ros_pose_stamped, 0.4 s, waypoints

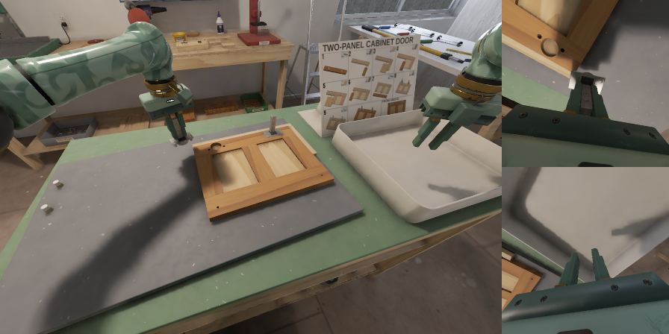R 538 -426 134, 0 0 -100, -32 -95 0, 24. L 622 208 100, 0 0 -100, -62 78 0, 15. Base. Head 0 47. Camera 188 0 417, 69 0 -73, 0 -100 0
right_pose: {position: {x: 0.5376, y: -0.4261, z: 0.1339}, orientation: {x: 0.986, y: -0.165, z: 0.001, w: 0.001}}
right_gripper: {position: 0.0245}
left_pose: {position: {x: 0.6225, y: 0.2077, z: 0.1000}, orientation: {x: 0.329, y: -0.944, z: -0.001, w: 0.002}}
left_gripper: {position: 0.0155}
base: {forward: 0.0000, left: 0.0000, turn_left: 0.000}
head: {pan: 0.000, tilt: 0.813}

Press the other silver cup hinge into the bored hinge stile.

right_pose: {position: {x: 0.5374, y: -0.4262, z: 0.1339}, orientation: {x: 0.986, y: -0.165, z: 0.000, w: 0.000}}
left_pose: {position: {x: 0.6421, y: 0.1199, z: 0.0993}, orientation: {x: 0.185, y: -0.983, z: 0.000, w: 0.001}}
left_gripper: {position: 0.0000}
